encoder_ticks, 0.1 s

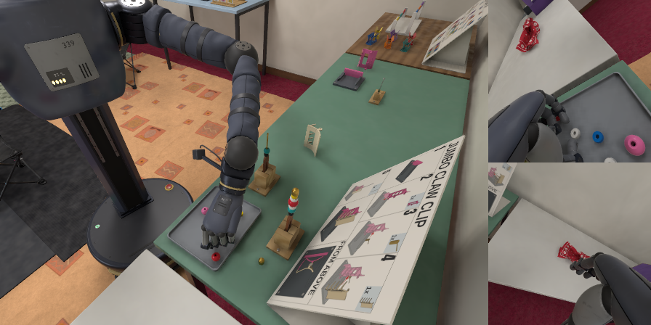R joints 115 66 -76 114 -93 94 -133, 477 -294 385, 0 0 -100, 100 0 0, 96, tips 15 -12 123, 21 106 124, 4 106 125, -13 107 122, -28 104 102. L joints 76 33 -93 74 100 -44 -32, 613 96 17, 0 0 -100, -42 91 0, 14, tips 17 -27 106, 17 -67 108, 6 -44 74, -10 -40 66, -21 -39 60. Torso joints 634. Base. Camera 903 -51 584, -56 44 -70, 63 77 -1
3352,2805,1181,3343,984,3120,530,96,15,-12,123,21,106,124,4,106,125,-13,107,122,-28,104,102,2908,2422,992,2895,3185,1552,1686,14,17,-27,106,17,-67,108,6,-44,74,-10,-40,66,-21,-39,60,634,0,0,2048

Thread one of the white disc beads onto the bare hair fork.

3352,2805,1181,3343,984,3120,530,96,15,-12,123,21,106,124,4,106,125,-13,107,122,-28,104,102,2891,2416,995,2882,3182,1562,1673,14,17,-27,106,17,-67,108,6,-44,75,-10,-40,66,-21,-40,59,634,0,0,2048
